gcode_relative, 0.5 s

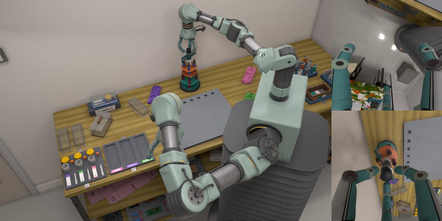R 558 -521 282, 0 0 -100, -8 100 0, 40, tips 0 -28 146, 24 14 147, -24 14 146. L 338 302 464, 0 0 -100, 0 -100 0, 142, tips 0 82 147, 71 -41 147, -71 -41 147. Base. Camera 30 933 1429, 30 -61 -73, -93 -36 -8

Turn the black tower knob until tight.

T1 G91 G1 X0.2 Y0.3 Z0.4 A-0.1 B0.1 C57.4 S39.4
